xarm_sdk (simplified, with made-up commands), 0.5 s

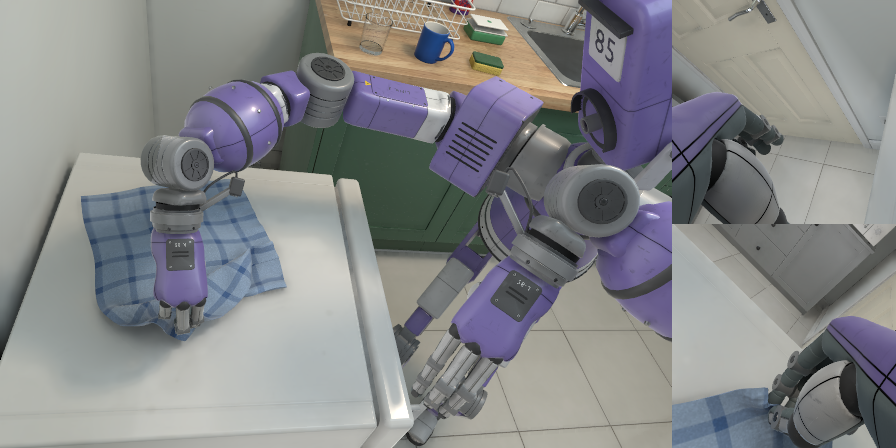R 637 -351 903, 7 -4 -100, 59 81 1, 0, tips 17 46 122, 24 58 125, 7 55 124, -10 43 56. L 531 -34 1069, 0 0 -100, -100 0 0, 96, tips 15 12 123, 21 -106 124, 4 -106 125, -13 -107 122. Camera 872 -67 1510, -64 -29 -71, -59 77 23
right.set_servo_cartesian([636.5, -351.5, 903.2, 179.3, 4.6, 144.1])
right.set_gripper_position(0)
right.move_thumb(17.4, 45.6, 121.5)
right.move_index(23.9, 57.7, 125.3)
right.move_middle(6.6, 55.4, 124.1)
right.move_ring(-9.8, 42.6, 56.1)
left.set_servo_cartesian([530.7, -34.1, 1069.0, 180.0, 0.0, -90.0])
left.set_gripper_position(850)
left.move_thumb(15.0, 12.0, 123.1)
left.move_index(21.1, -105.7, 124.2)
left.move_middle(4.0, -106.2, 125.3)
left.move_ring(-12.5, -106.9, 121.5)

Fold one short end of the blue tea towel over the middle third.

right.set_servo_cartesian([635.6, -385.5, 914.4, 176.8, 9.6, 141.9])
right.move_thumb(17.2, 59.4, 115.4)
right.move_index(21.6, 46.6, 121.2)
right.move_middle(6.0, 47.3, 119.8)
right.move_ring(-9.8, 41.8, 56.6)
left.set_servo_cartesian([530.8, -34.2, 1068.9, 180.0, 0.0, -89.9])
